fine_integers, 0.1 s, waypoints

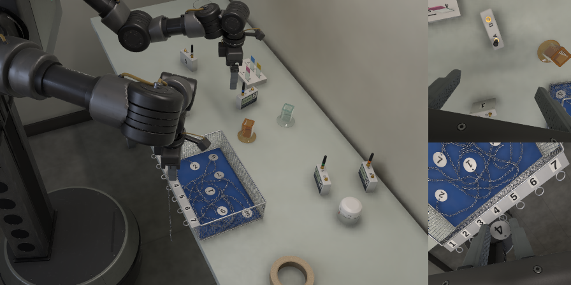R 431 -255 929, 0 0 -100, -11 -99 0, 29. L 628 124 946, 0 0 -100, 0 -100 0, 110. Base. Camera 435 -1095 1956, 8 67 -74, 100 -9 3
43122,-25515,92924,31331,-1792,-29,2897,62842,12400,94555,31414,-2,-2,11000,0,0,0

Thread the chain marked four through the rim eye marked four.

43099,-25522,90514,31331,-1711,57,2500,62885,12370,94522,31415,-1,0,11000,-44,0,-3
